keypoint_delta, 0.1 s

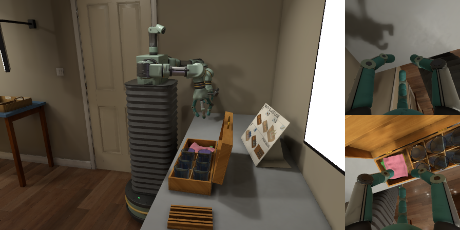R 168 383 1247, 15 99 -6, -90 11 -42, 48, tips 0 -30 146, 26 15 147, -31 18 146. L 294 490 1967, 0 100 0, -5 0 -100, 40, tips 0 28 147, 24 -14 147, -24 -14 146. Base. Camera 670, 0 29 96, 100 1 0

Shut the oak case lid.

R509477480509493482521500509t500503499i496498499m503498500 L500500500500500504500500495t500500500i500500500m500500500 B500500500
